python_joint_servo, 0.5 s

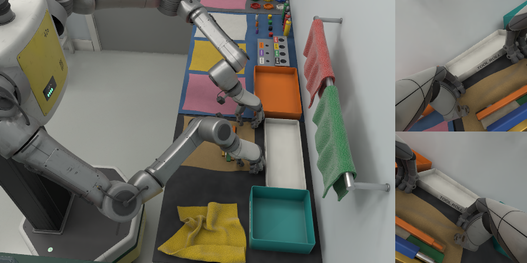R joints 41 17 -48 84 13 -74 61, 717 -46 15, 0 8 -100, 100 -4 0, 17, tips 16 36 133, 24 69 135, 6 70 134, -11 68 131. L joints 68 43 -80 76 -129 45 -117, 723 136 17, 0 -9 -100, -100 4 0, 27, tips 15 -28 134, 25 -72 136, 6 -71 135, -11 -73 131. Torso joints 703. Base. Camera 608 -766 1036, -5 64 -77, 100 7 0
right.servo_j([0.721, 0.304, -0.839, 1.471, 0.222, -1.289, 1.067])
right.gripper.move(0.017)
right.move_thumb(0.016, 0.036, 0.133)
right.move_index(0.024, 0.069, 0.135)
right.move_middle(0.006, 0.070, 0.134)
right.move_ring(-0.011, 0.068, 0.131)
left.servo_j([1.178, 0.759, -1.401, 1.327, -2.260, 0.788, -2.035])
left.gripper.move(0.027)
left.move_thumb(0.015, -0.028, 0.134)
left.move_index(0.025, -0.072, 0.136)
left.move_middle(0.006, -0.071, 0.135)
left.move_ring(-0.011, -0.073, 0.131)
torso.move(0.703)
base.move(0.000, 0.000, 0.000)

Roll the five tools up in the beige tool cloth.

right.servo_j([0.725, 0.301, -0.838, 1.458, 0.225, -1.282, 1.065])
right.gripper.move(0.022)
right.move_thumb(0.015, 0.032, 0.134)
right.move_index(0.025, 0.070, 0.135)
right.move_middle(0.006, 0.072, 0.135)
right.move_ring(-0.011, 0.066, 0.131)
left.servo_j([1.178, 0.750, -1.402, 1.304, -2.248, 0.779, -2.052])
left.gripper.move(0.030)
left.move_middle(0.007, -0.077, 0.137)
